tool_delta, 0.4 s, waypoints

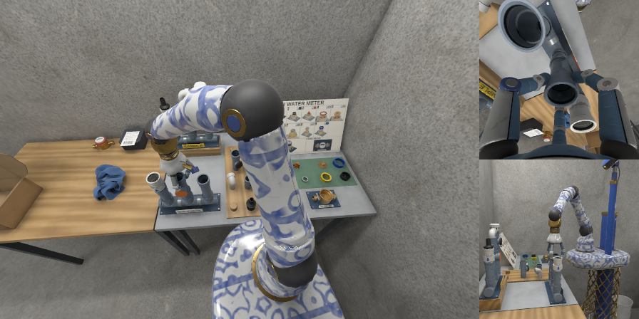R -231 586 370, -4 100 -1, -81 -3 -58, 37, tips 0 -23 144, 24 15 145, -24 15 146. Base. Camera 797, 0 78 62, 100 0 0

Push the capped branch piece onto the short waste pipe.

R500500497500501500485t500532481i459476468m542475467 B500500500
